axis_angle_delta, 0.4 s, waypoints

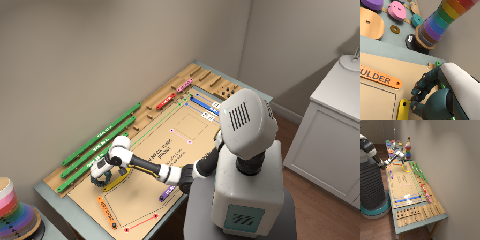R 544 -144 65, 3 2 -100, 86 50 4, 8, tips 16 35 124, 24 57 125, 6 59 126, -10 43 56, -22 41 51. Base. Camera 100 476 1248, 11 -66 -75, -99 -17 0

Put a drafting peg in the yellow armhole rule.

position: 0.0 0.0 -0.7; gripper: 0.0; thumb: 0.1 0.7 -0.2; index: -0.1 -0.4 -0.2; middle: 0.0 -0.3 -0.1; ring: 0.0 0.0 0.0; little: 0.1 0.0 0.0
base: 0.0 0.0 0.0
